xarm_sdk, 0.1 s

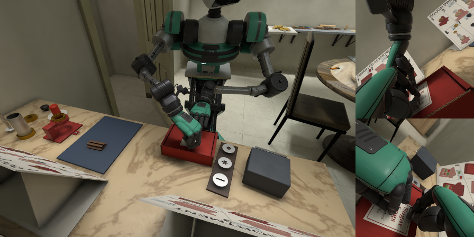R 624 -49 68, 10 -3 -99, 27 96 0, 0, tips 14 51 122, 23 44 123, 6 52 124, -10 43 56, -22 42 51. L 562 -47 65, 56 -11 -82, -81 14 -57, 0, tips 14 -43 120, 17 -56 127, 6 -44 74, -10 -40 66, -21 -39 60. Base. Camera 1052 -20 512, -78 -13 -61, -16 99 0
right.set_servo_cartesian([624.1, -49.3, 68.0, 179.9, 6.0, 164.2])
right.set_gripper_position(0)
right.move_thumb(14.1, 50.6, 121.6)
right.move_index(22.5, 44.2, 122.9)
right.move_middle(5.5, 51.7, 124.2)
right.move_ring(-10.1, 42.7, 56.0)
right.move_little(-22.3, 42.0, 51.2)
left.set_servo_cartesian([561.8, -46.9, 65.4, -144.9, -0.6, -100.1])
left.set_gripper_position(0)
left.move_thumb(14.0, -43.1, 119.9)
left.move_index(17.5, -55.7, 126.7)
left.move_middle(6.2, -43.8, 74.4)
left.move_ring(-10.4, -40.4, 65.8)
left.move_little(-21.1, -39.4, 59.8)
base.move(0.0, 0.0, 0.0)

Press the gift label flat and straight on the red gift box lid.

right.set_servo_cartesian([625.0, -52.6, 52.8, 180.7, 5.7, 164.3])
right.set_gripper_position(4)
right.move_thumb(20.4, 80.8, 102.0)
right.move_index(18.1, 31.8, 116.2)
right.move_middle(4.6, 35.3, 114.2)
right.move_ring(-10.2, 42.9, 55.7)
right.move_little(-21.9, 41.9, 51.8)
left.set_servo_cartesian([558.3, -46.8, 59.1, -145.4, -0.5, -100.1])
left.set_gripper_position(12)
left.move_thumb(13.7, -32.1, 122.9)
left.move_index(18.0, -52.2, 125.7)
left.move_middle(6.2, -43.8, 74.5)
left.move_ring(-10.4, -40.3, 65.9)
left.move_little(-20.7, -39.5, 60.0)
